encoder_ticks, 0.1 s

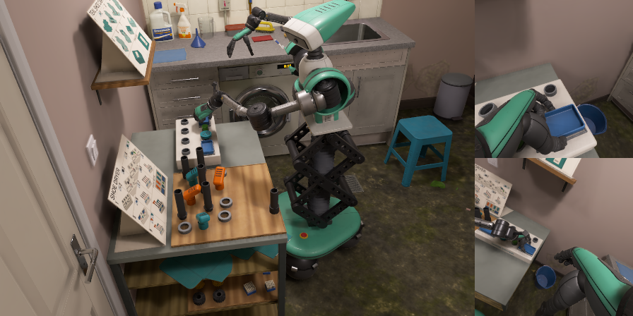R joints 84 114 -45 131 -69 72 -153, 340 -346 360, 1 20 -98, 100 0 1, 96, tips 15 -12 123, 21 106 124, 4 106 125, -13 107 122, -28 104 102. L joints 78 0 -86 68 40 -54 91, 573 -195 82, -1 -45 -89, -100 -5 3, 35, tips 15 -11 125, 15 -77 125, 7 -44 64, -10 -42 57, -22 -41 52. Torso joints 257. Base. Camera 503 1637 1118, -4 -81 -58, -99 9 -6
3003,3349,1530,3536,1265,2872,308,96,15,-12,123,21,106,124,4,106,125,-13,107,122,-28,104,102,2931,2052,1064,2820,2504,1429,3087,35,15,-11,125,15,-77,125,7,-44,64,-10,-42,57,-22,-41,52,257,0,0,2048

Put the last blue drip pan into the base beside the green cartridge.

3003,3349,1530,3536,1265,2872,308,96,15,-12,123,21,106,124,4,106,125,-13,107,122,-28,104,102,2917,2065,1057,2840,2461,1449,3119,20,16,-20,124,16,-71,125,7,-44,64,-11,-42,57,-21,-41,52,257,0,0,2048
